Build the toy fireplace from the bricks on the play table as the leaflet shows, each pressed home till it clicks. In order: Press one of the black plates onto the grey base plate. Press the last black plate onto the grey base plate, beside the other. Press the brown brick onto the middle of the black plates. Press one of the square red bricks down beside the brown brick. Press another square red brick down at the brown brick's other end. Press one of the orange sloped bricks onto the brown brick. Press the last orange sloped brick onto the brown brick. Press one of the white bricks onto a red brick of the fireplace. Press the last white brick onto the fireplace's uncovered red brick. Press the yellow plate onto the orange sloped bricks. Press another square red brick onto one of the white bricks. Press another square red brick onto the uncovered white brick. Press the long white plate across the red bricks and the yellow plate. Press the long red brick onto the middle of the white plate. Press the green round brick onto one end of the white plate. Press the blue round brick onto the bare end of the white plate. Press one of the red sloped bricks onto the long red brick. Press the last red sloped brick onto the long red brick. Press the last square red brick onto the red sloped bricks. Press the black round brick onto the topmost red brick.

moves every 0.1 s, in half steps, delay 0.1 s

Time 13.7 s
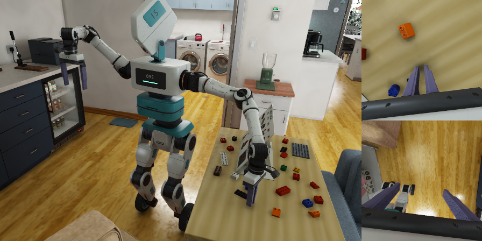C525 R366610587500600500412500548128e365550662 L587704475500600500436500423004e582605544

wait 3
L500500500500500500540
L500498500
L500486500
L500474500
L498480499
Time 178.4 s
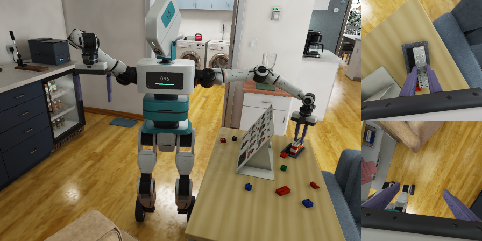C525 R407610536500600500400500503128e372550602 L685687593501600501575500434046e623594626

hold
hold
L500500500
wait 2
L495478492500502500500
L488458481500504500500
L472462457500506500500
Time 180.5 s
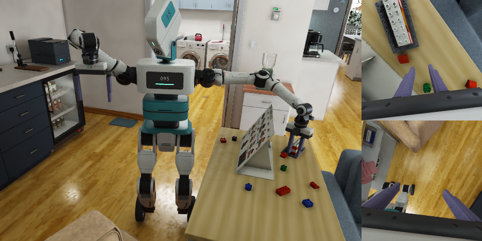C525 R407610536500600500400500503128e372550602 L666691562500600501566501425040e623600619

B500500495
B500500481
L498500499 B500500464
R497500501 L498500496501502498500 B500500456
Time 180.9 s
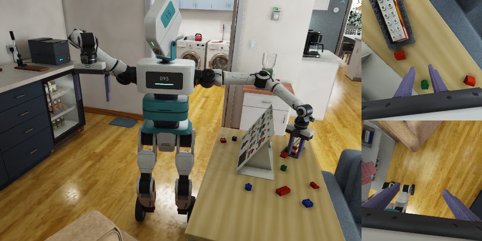C525 R404610540500600500400500507128e371550605 L663691556500600500563501423040e623600616

B500500461
L500500500 B500500476
B504500493
R503500499 L502500504 B517500503
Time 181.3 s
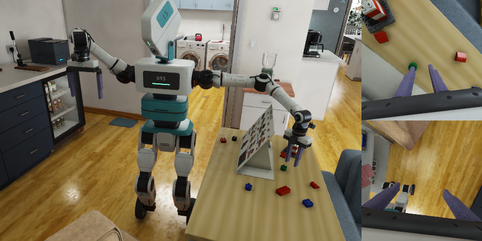C525 R394610548500600500401500516128e368550618 L654691538501600501555500416040e620600600

B531500506
B538500506
B533500505
B518500502
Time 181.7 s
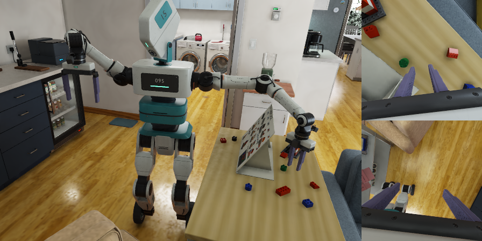C525 R394610533500600500401500515128e367550606 L654691528500600501556501417040e618600591

hold
hold
hold
hold
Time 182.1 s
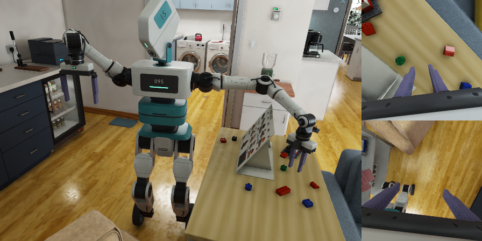C525 R394610531500600500401500515128e366550601 L654691526500600501556500417040e618600587

hold
hold
hold
hold
L481500477500502500500
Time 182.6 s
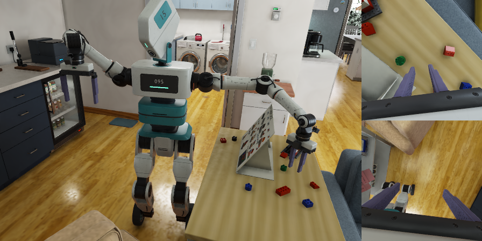C525 R394610531500600500401500515128e366550601 L654691526500600501556500417040e618600587

L462502451500504500500
L444504431500508500500
L437504419500510500500
L433508414500510500500
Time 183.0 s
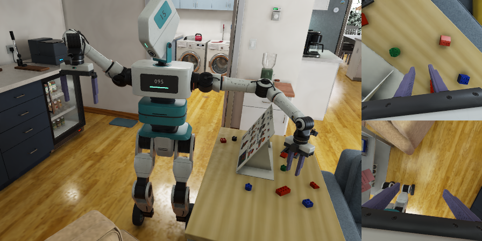C525 R394610531500600500401500515128e366550601 L646691517500600501553501415040e617604583

L435512418498510499500
L451520438497508501500
L469526458499506502500
L485518479500504500500
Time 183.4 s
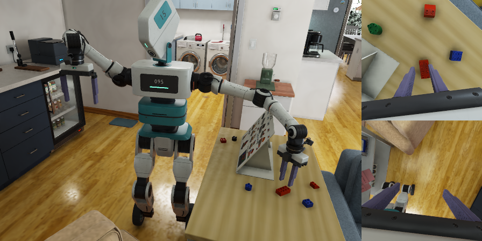C525 R394610531500600500401500515128e366550601 L633694500500600500547500412040e613614571

hold
L502500501
hold
hold
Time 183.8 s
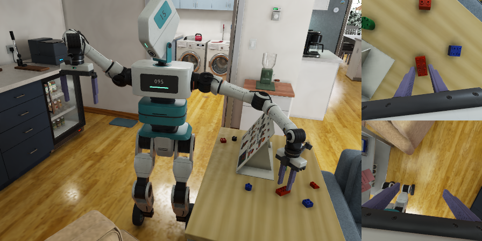C525 R394610531500600500401500515128e366550601 L631696497500600500546500411040e611616569

hold
L501500503
hold
hold
hold
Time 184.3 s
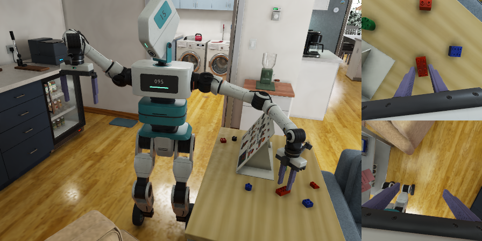C525 R394610531500600500401500515128e366550601 L631696498500600500546500411040e611616569

L500510500
L500520500500500500496
L498520499
L498512499
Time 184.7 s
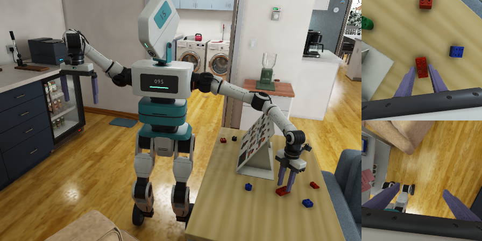C525 R394610531500600500401500515128e366550601 L631699498500600500546500411040e611617569

L500506500
hold
hold
L498500499500500500464
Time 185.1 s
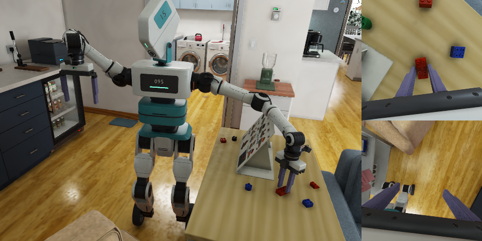C525 R394610531500600500401500515128e366550601 L631700498500600500546500411036e611617568

hold
L500500500
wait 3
L507474511500498500500
L515450525500496500500
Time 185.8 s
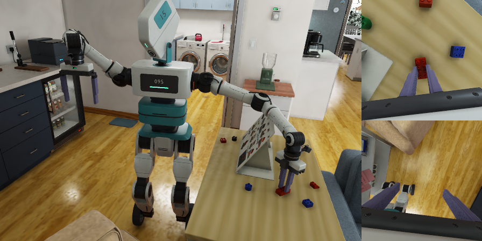C525 R394610531500600500401500515128e366550601 L631700498500600500546500411025e611617568

L528442550499492502500
L539448571500490500500
L546456582500490500500
L549466588502490501500
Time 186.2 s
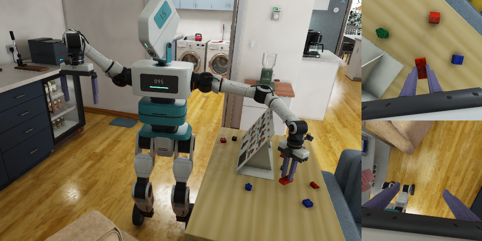C525 R394610531500600500401500515128e366550601 L637689508501600500550499414025e616608579

L551474590501490503500
L551480590499492502500
L550482591500492500500e499448551
L552484592502490501500e496462549
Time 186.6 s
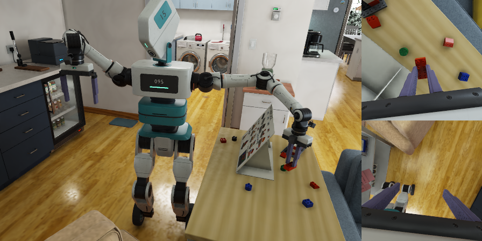C525 R394610531500600500401500515128e366550601 L648683527500600499556499417025e618592593

L551488590500490500500
L553490591501490498500
L552490592503490499500
L552490592502490501500
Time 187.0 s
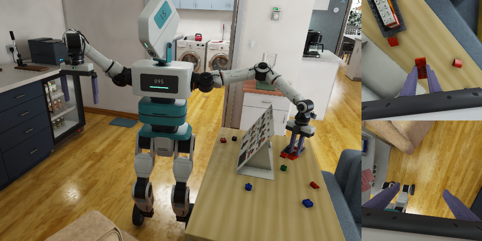C525 R394610531500600500401500515128e366550601 L659680547500600499562499422025e617584603

L553490591500490500500
L553492591500490500500
L552494592500490500500
L552496592501492498500
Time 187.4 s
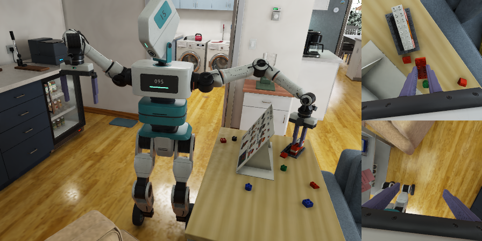C525 R394610531500600500401500515128e366550601 L671678568500600499568500427025e615582609

L551498590501492498500
L548502583500490500500
L537508562502492501500
L526512542503496499500
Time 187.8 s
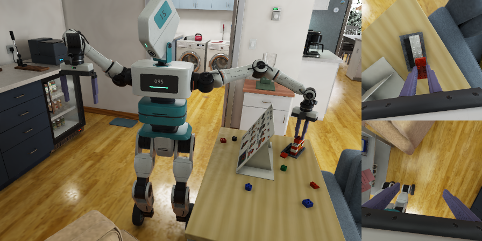C525 R394610531500600500401500515128e366550601 L682678587500600499573499432025e616585613

L512508519
L503502507
hold
hold
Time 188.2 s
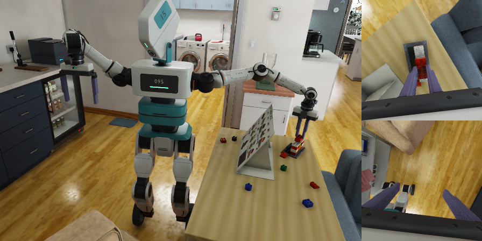C525 R394610531500600500401500515128e366550601 L685679593500600500574500433025e617589612

L502508501
L501514503501498498500
L501514503
L501510503500500500500
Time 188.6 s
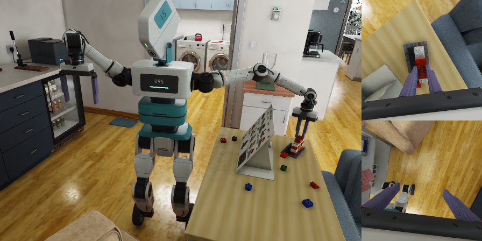C525 R394610531500600500401500515128e366550601 L686682593501600501575500434025e617589612

hold
hold
hold
L499500497
L499496497
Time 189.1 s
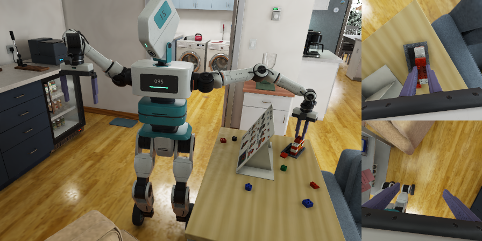C525 R393610531500600500401500515128e366550601 L686682593500600500575500434025e617590612

hold
L499500502
L500504500
L500506500
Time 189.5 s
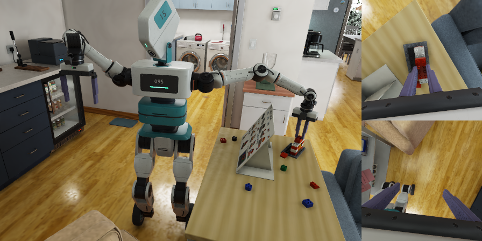C525 R394610531500600500401500515128e366550601 L686681593501600500575500434025e617589612

L500506500
L500504500
hold
hold
L500520500
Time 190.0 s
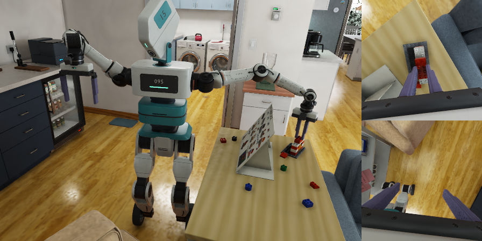C525 R393610531500600500401500515128e366550601 L686682593501600500575499434025e617590612

L500534500
L500544500
L501546498
L500546500
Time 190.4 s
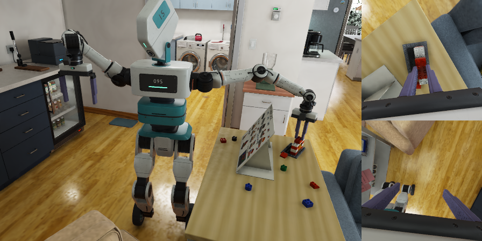C525 R392610531501600500401501515128e366550601 L686683593501600499575498434025e617591611

L500542500
L500524500e500506507
L500504500
L500500500
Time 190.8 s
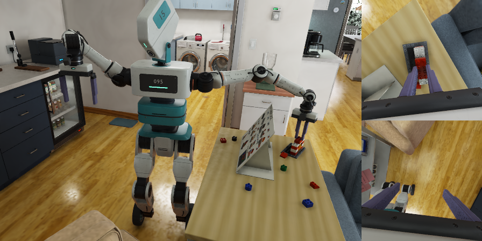C525 R393610531500600500401500515128e366550601 L686683593501600500575499434025e617591612

hold
hold
hold
hold
hold
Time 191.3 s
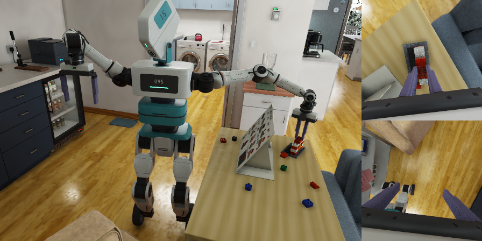C525 R394610531500600500401500515128e366550601 L686683593501600500575500434025e617591613

L500500500500500500522
hold
hold
hold
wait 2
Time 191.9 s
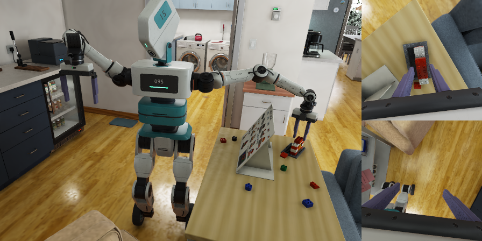C525 R394610531500600500401500515128e366550601 L686683593501600500575500434047e617591613

hold
hold
L499476495500502500500
L496454484500504500500
L487452457500506500500
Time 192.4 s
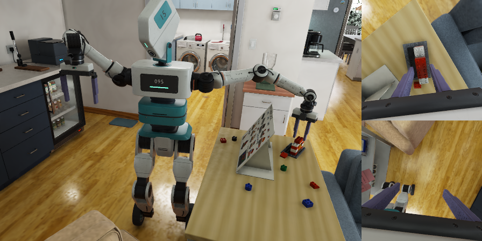C525 R394610531500600500401500515128e366550601 L686681593500600500574500433047e617590613

L481468427500508500493
L477496411500510500500
L475518407500510500500
L468530410499510502500
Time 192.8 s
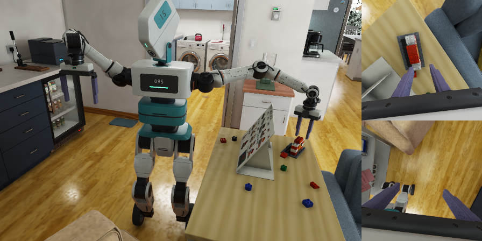C525 R394610531500600500401500515128e366550601 L682674579501600500570500429047e616585609

L459536417499510502500
L449536427500510500500
L436536435498510499500
L427536444497510501500
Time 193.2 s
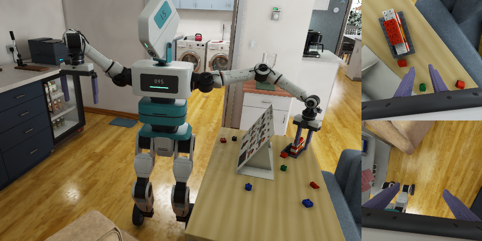C525 R394610531500600500401500515128e366550601 L671682559500600501564500423040e617586603

L422536450499510502500
L425540454500510500500
L432542458500510500500
L449540472499508502500
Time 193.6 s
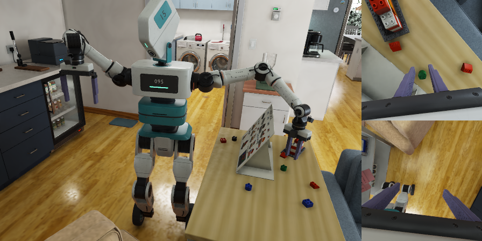C525 R394610531500600500401500515128e366550601 L656690549501600500559500419040e617585602

L470534484
L486520492
L497506498500502500500
hold
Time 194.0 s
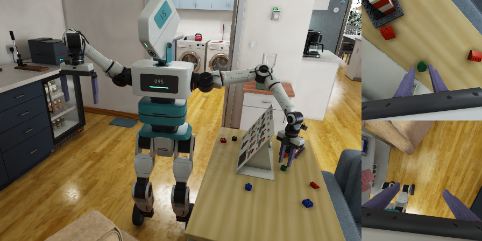C525 R394610531500600500401500515128e366550601 L649697545500600500556500417040e617588599

hold
L500508500
L500518500500498500496
L500518500
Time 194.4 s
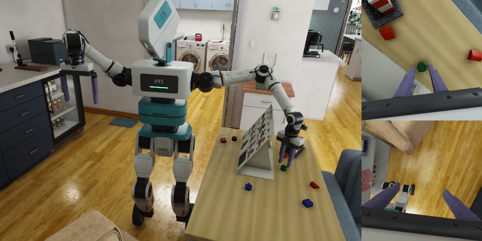C525 R394610531500600500401500515128e366550601 L649697545500600500555500417040e617588599

L500510500
L500504500
hold
hold
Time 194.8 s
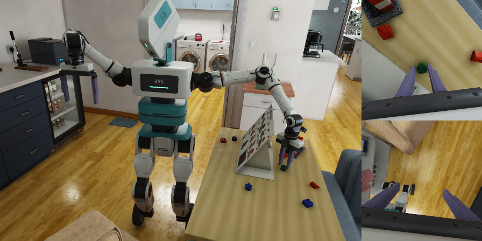C525 R394610531500600500401500515128e366550601 L649700545500600500556500417036e618589598

L501500498500500500464
hold
L500500500
hold
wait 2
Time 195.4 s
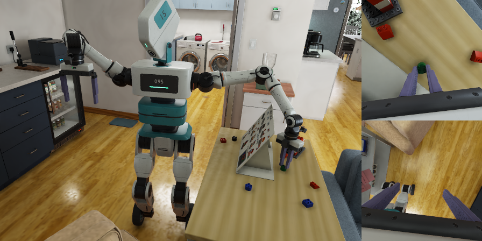C525 R394610531500600500401500515128e366550601 L649700545500600500556500417025e618589598

L515476502500498500500
L532450505500496500500e500494516
L558444509500492500500
L583450513500490500500
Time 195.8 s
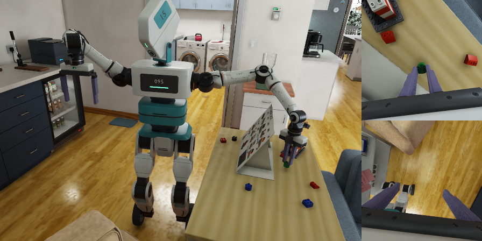C525 R394610531500600500401500515128e366550601 L654693545500600500558500418025e618588600

L595456518500488500500
L595462525500488500500
L582460545501490498500
L564458567501490498500
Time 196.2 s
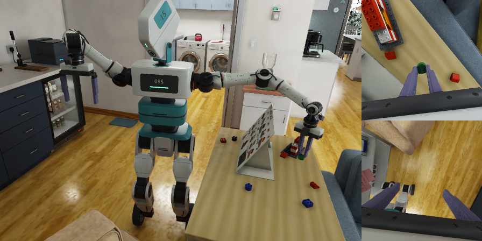C525 R394610531500600500401500515128e366550601 L675682552499600500565500424025e618593595

L537458586501488498500
L512462596501488498500
L495468600500488500500
L486476597500490500500e483458574
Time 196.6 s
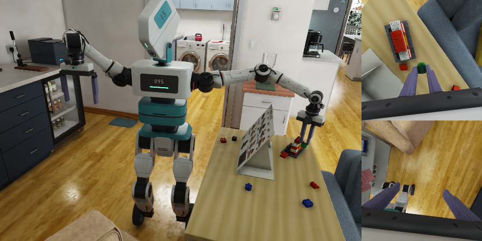C525 R394610531500600500401500515128e366550601 L680674572500600500572500430025e616584607

L486494576500492500500
L490510550501494503500
L495510523
L499504506
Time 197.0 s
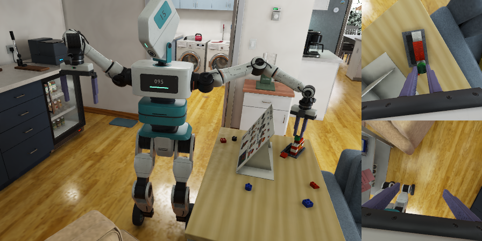C525 R394610531500600500401500515128e366550601 L678674584499600500574500433025e614581615

L499500502501500498500
L500500500
hold
hold
hold
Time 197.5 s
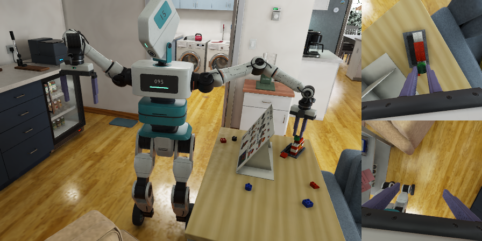C525 R394610531500600500401500515128e366550601 L678674584500600500574500433025e614581615

L499514497
L499528497
L501530498
L502526501
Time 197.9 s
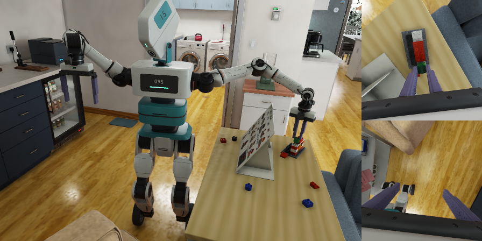C525 R394610531500600500401500515128e366550601 L677679584500600500574500433025e615583614

L502520501
L502512501
L500506500
hold
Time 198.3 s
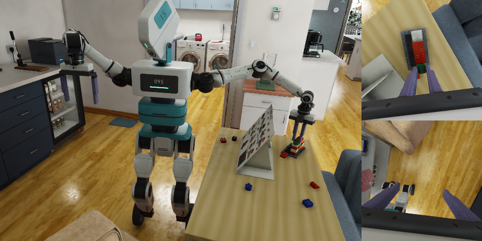C525 R393610531500600500401500515128e366550601 L678682584500600500575500433025e615584614

hold
L500516500
L500528500
L500534500
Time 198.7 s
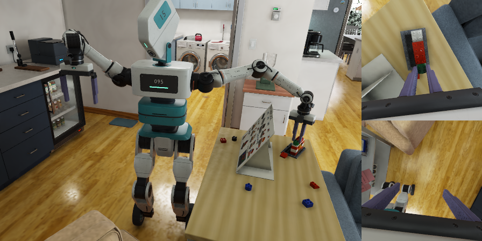C525 R393610531500600500401500515128e366550601 L678682584500600500575500433025e615585614

L500534500
hold
L500530500
L500516500
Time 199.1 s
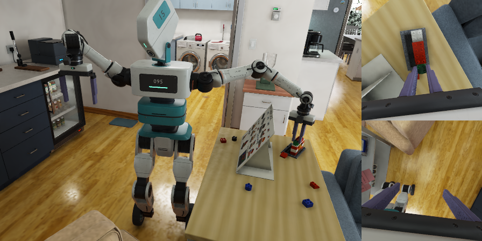C525 R393610531500600500401500515128e366550601 L678683584501600499575499434025e616585613

L500502500
L500498500
hold
hold
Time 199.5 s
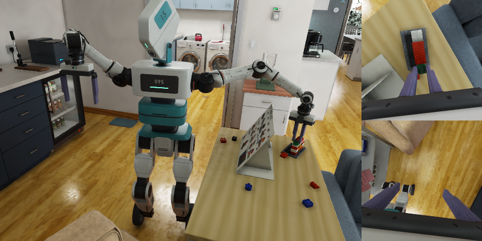C525 R394610531500600500401500515128e366551601 L678683584500600500574500433025e615585613

hold
hold
L500498500500500500522
hold
hold
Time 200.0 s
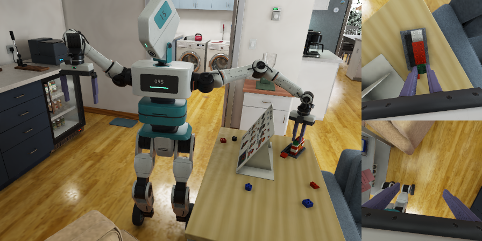C525 R394610531500600500401500515128e366550601 L678683584500600500574500433025e615585613

hold
hold
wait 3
L497472493500494500500
L494444480502488501500
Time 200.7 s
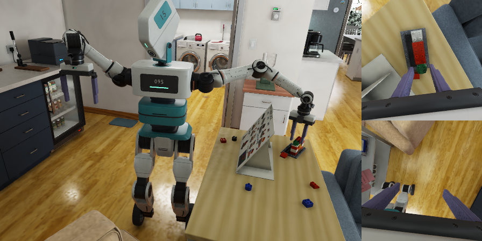C525 R394610531500600500401500515128e366550601 L678682584500600500575500434047e615585613

L482446452502482501500
L472466422503478502500
L468488406503476502500
L464502401503476502500
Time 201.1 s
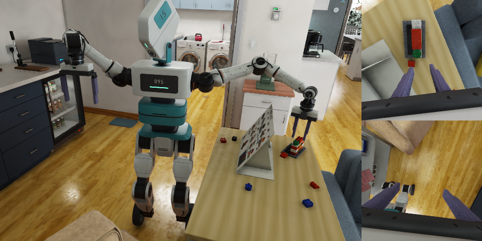C525 R394610531500600500401500515128e366550601 L673672571499600502584502445047e615579610

L462506402502476501500
L461506403502476501500
L459506402503474499500e511534455
L456508403504474500500
